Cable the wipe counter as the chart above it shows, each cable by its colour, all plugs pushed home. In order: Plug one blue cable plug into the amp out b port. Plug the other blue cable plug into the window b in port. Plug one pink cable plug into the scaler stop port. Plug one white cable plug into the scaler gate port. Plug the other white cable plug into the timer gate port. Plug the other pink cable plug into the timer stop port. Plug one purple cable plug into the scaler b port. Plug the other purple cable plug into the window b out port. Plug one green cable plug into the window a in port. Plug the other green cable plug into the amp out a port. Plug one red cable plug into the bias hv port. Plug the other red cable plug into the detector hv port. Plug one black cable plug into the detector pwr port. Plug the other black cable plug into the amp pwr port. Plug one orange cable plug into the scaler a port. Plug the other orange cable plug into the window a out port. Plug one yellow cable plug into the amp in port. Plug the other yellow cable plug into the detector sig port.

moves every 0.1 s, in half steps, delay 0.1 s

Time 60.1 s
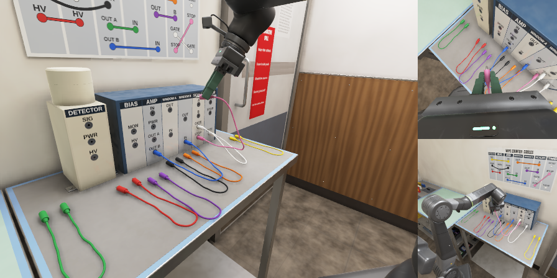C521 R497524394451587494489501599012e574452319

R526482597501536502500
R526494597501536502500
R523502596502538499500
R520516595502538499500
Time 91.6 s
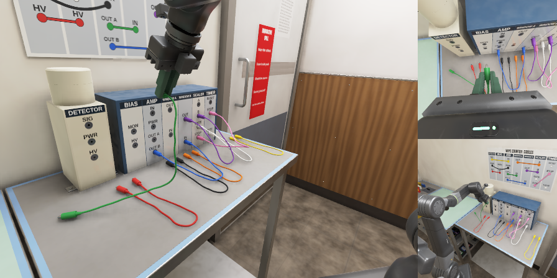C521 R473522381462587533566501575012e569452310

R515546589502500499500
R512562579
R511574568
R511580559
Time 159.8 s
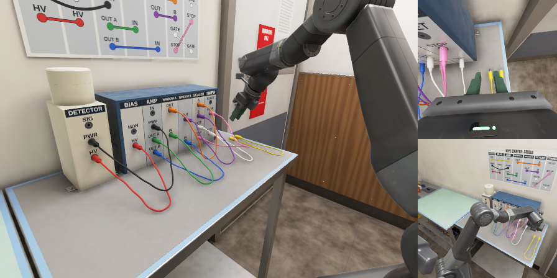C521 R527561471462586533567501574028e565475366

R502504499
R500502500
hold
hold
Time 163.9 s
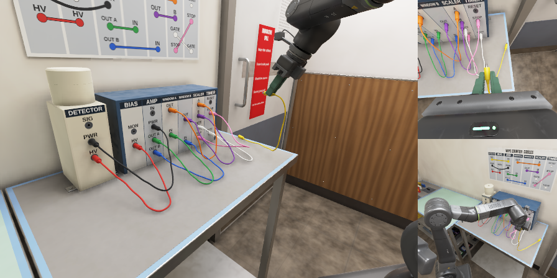C521 R550526428462586533566500575012e583452322

R462484401
R445496407
R435508414
R429512419500498500500
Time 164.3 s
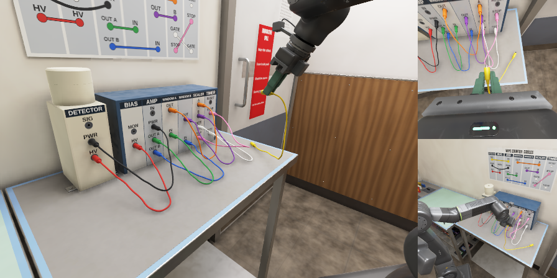C521 R541523408463587533566500575012e589449304

R420512428
R412512439
R402510459
R396508480
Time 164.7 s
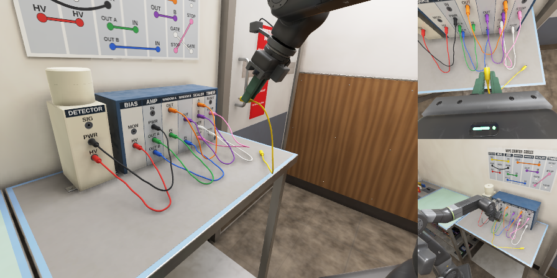C521 R522526393463587533565499576012e592449298

R394506501
R394506517
R393510524
R396518525
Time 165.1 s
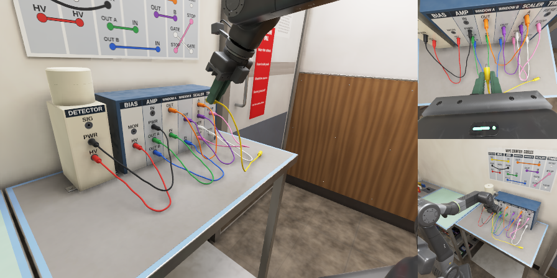C521 R499528394463587532565500576012e582450308

R402530526
R405540525
R415546522
R427548519
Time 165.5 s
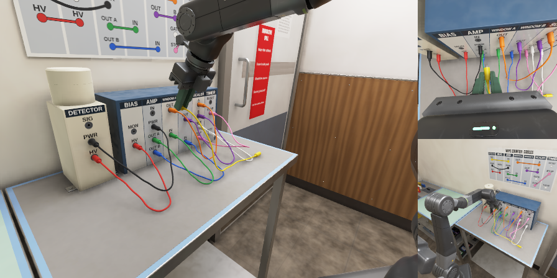C521 R477536400463587532565500576012e564454319

R453534512
R478518504
R494506501
R497502499
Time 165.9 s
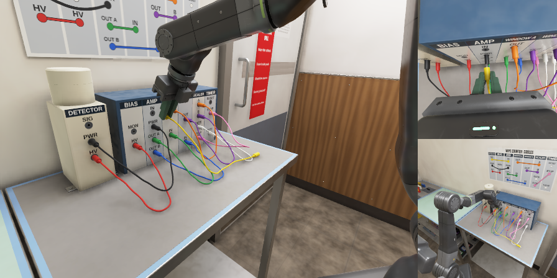C521 R467542403462587532565500576012e553458324

R500500500
R502500499
hold
hold
hold
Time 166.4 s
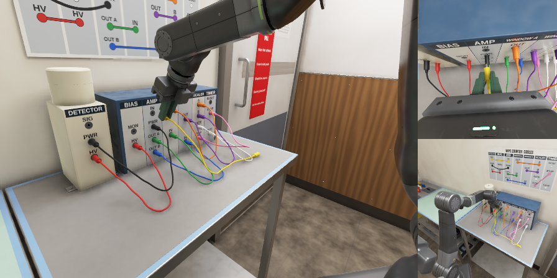C521 R467543403462587532565500576012e552459325

R489498510
R478496520500502500500
R477498520
R481498516
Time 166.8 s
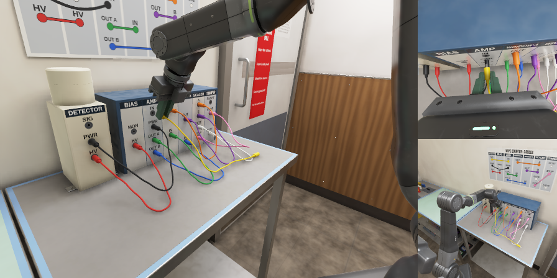C521 R464543406463587533566500575012e550460327

R484498512
R486498512503500501500
R486498512504500503500
R483498515
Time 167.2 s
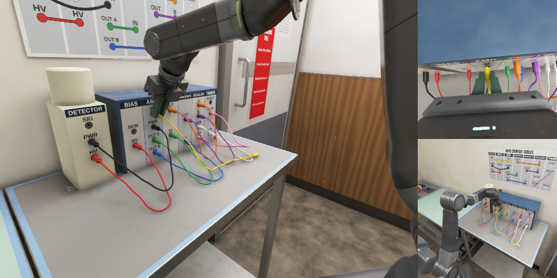C521 R460543409463587533566499575012e546463329

R481498516502500504500
R481498516
R482498513
hold
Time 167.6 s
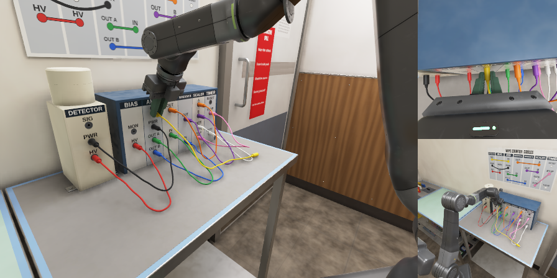C521 R459543410463587533566500575012e544464331

R496500502
R504500496501498502500
R506500495
hold
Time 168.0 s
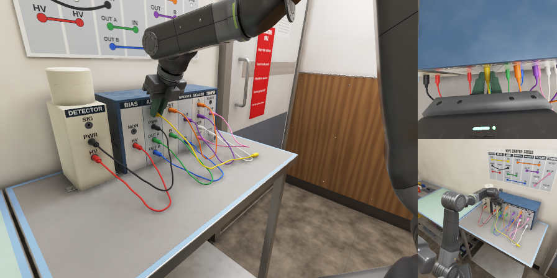C521 R459543410462586533565500576012e545463330

hold
R504500496499502498516
hold
hold
hold
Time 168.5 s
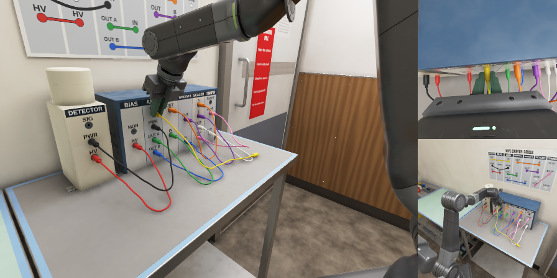C521 R459543410462586533566500575013e545463330

hold
hold
R508488494
R522470487500502500500
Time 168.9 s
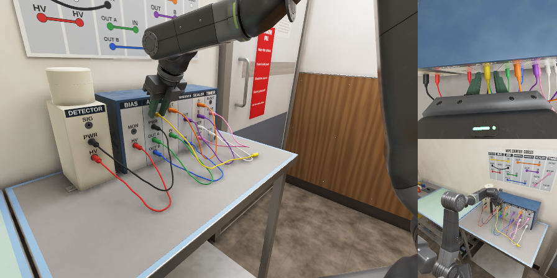C521 R459543410463587533566500575028e545463330

R539462489500512500500
R556470501500526500500
R563482511500534500500
R563490515502536499500
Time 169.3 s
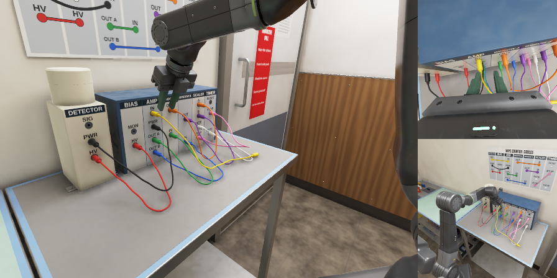C521 R469536409467587537575500566028e551460326

R563496518502536499500
R563498518500536500500
R562500516500536500500
R562502516500536500500
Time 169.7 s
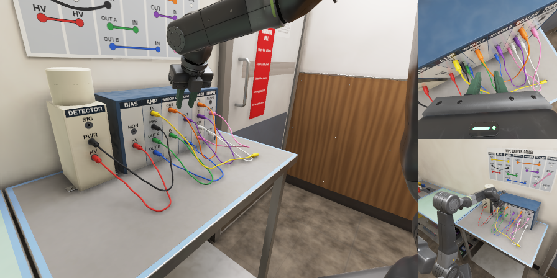C521 R482536413479587545590500543028e556457324

R562504516500536500500
R560508517502536499500
R560508517502534499500
R562508516500534500500
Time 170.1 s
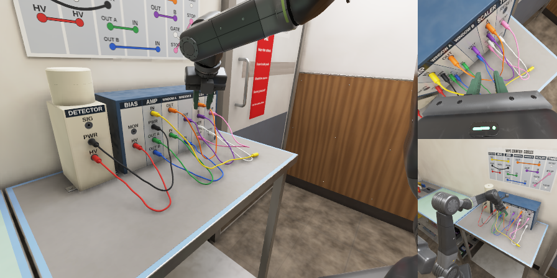C521 R496537417492586550599500516028e559456324

R562508516500536500500
R562512516500536500500
R562518516499536498500
R560524517499536498500
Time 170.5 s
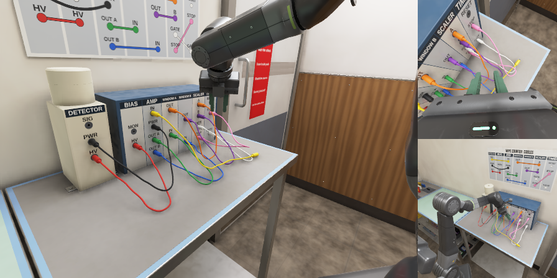C521 R509540421505587550599500489028e561456326

R560530517502536499500
R562536516502536499500
R562542516500536500500
R562550516500536500500
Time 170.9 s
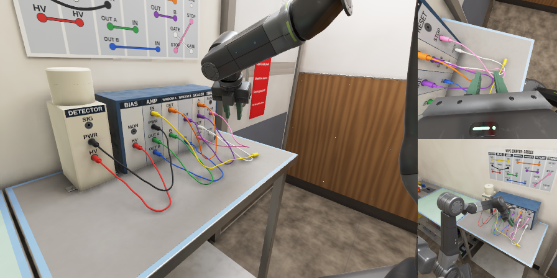C521 R523547425519587546593500462028e560458330

R562558516502536499500
R562564516502536499500
R559568515500534500500
R555570515500532500500
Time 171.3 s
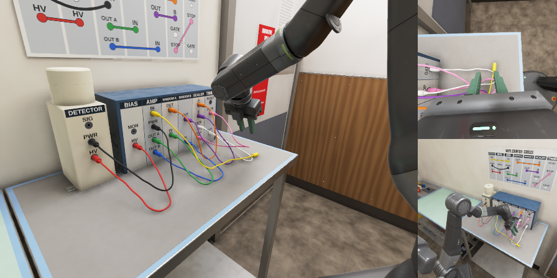C521 R536561429531586539579500438028e558461338

R543560510500524500500
R525536505500514500500
R512514501500508500500
R506506499
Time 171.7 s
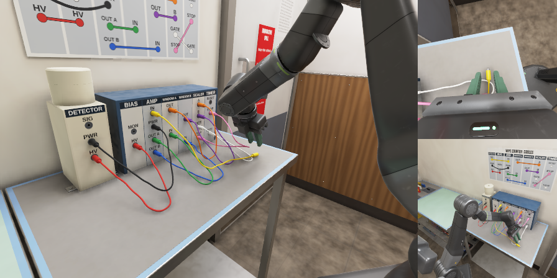C521 R544572432537587534568500426028e555466347

hold
R502500499
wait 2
R502522499500502500495
R500544500502502499494
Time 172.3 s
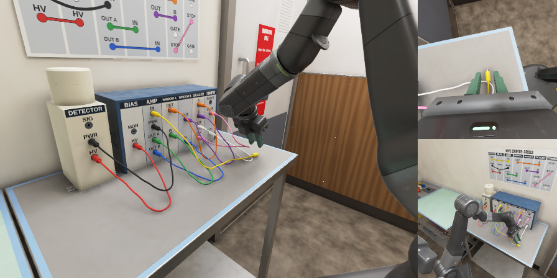C521 R545573432537587533567500426028e555466348

R500550500
R501544497501500502500
R501526497
R502510499
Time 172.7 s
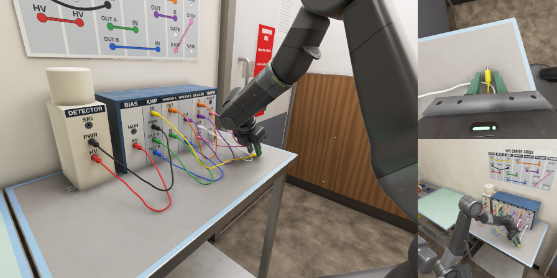C521 R545583432538586534567500425028e552470352

R502502499
hold
hold
R499500498500500500477
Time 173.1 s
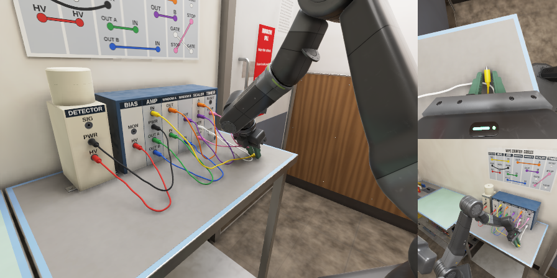C521 R545585432537587534567500425022e551471353

hold
hold
hold
hold
R504474494500498500500
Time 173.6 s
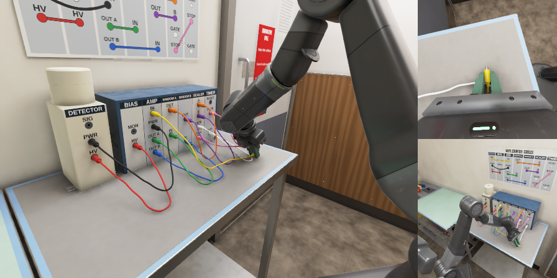C521 R545585432537586534566500425012e551471353

R509448487500496500500
R519434462500488500500
R523428442500478500500
R506418439500472500500
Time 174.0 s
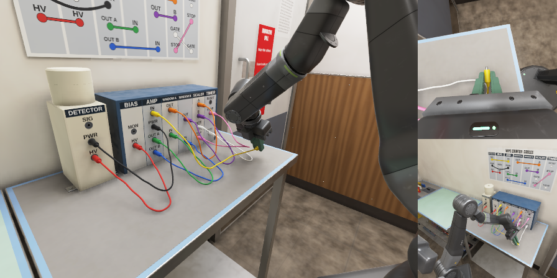C521 R547574426535586536572500430012e556465346

R485410447500468500500
R471408454499466498500
R463410456499466498500
R454414456500466500500
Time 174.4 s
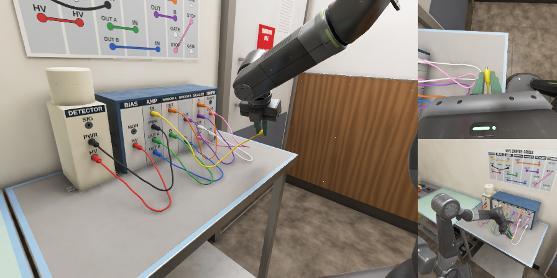C521 R543554415525586544587500450012e568455326

R445422452498464501500
R440434447500464500500
R436444447500464500500
R430454445498462501500
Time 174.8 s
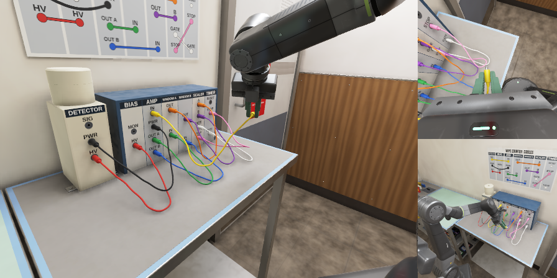C521 R531538404513586549597500476012e577451313

R425462443498462501500
R422466442500464500500
R422468441500464500500
R422470441500462500500
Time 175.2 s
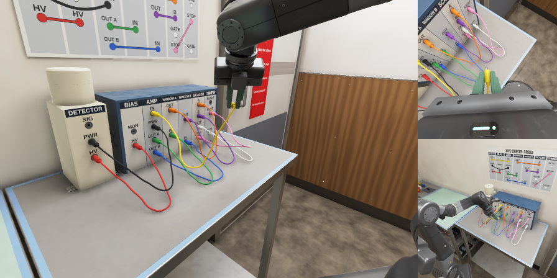C521 R514529392499586550600499504012e581450307

R419472444499462503500
R412476448499462503500
R406480450500464500500
R398486457500466500500
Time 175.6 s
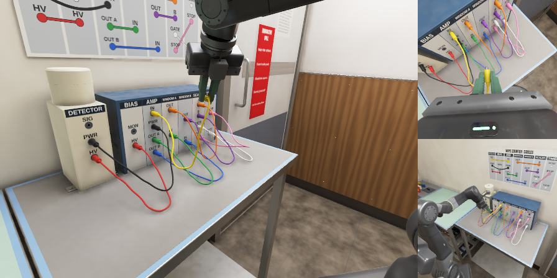C521 R495524380484586548595500533012e581450305

R395492465498468501500
R393500473498470501500
R392508480501472502500
R395520483501476502500
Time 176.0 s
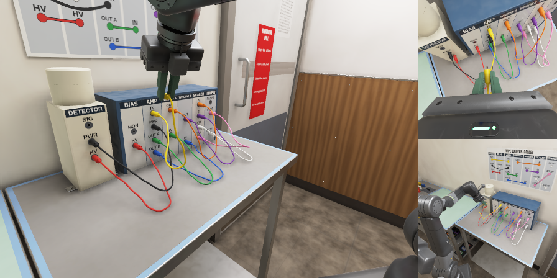C521 R471522373473587542584499554012e569452308

R398530484500478500500
R403542485500478500500
R410554489499478503500
R421560490499482503500
